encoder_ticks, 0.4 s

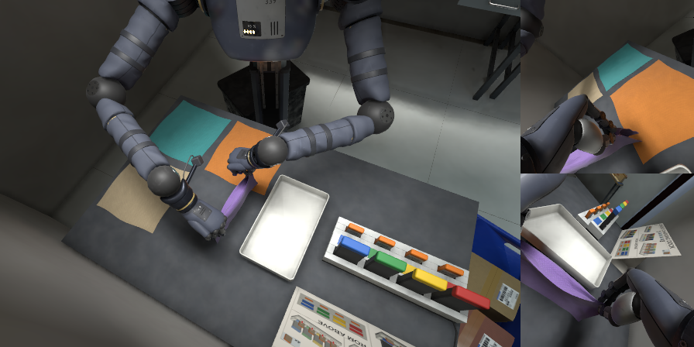R joints 60 37 -73 84 -103 48 150, 596 -115 132, 13 -6 -99, 39 92 0, 0, tips 16 35 125, 24 49 125, 7 48 126, -10 43 56, -22 42 51. L joints 46 18 -64 96 77 -76 -50, 399 -47 132, 0 0 -100, 39 92 0, 0, tips 13 -33 124, 22 -43 123, 7 -45 124, -10 -43 56, -22 -42 50. Torso joints 797. Base. Camera 820 72 891, -47 -9 -88, -7 100 -6
2726,2468,1214,2999,872,2599,3756,0,16,35,125,24,49,125,7,48,126,-10,43,56,-22,42,51,2573,2258,1316,3143,2926,1180,1480,0,13,-33,124,22,-43,123,7,-45,124,-10,-43,56,-22,-42,50,797,0,0,2048

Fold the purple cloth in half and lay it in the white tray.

2724,2458,1208,3006,845,2592,3779,0,16,50,119,22,43,122,5,39,122,-10,42,56,-21,42,51,2566,2277,1321,3155,2931,1181,1472,0,17,-56,116,20,-37,120,5,-37,120,-11,-43,56,-21,-42,50,797,0,0,2048
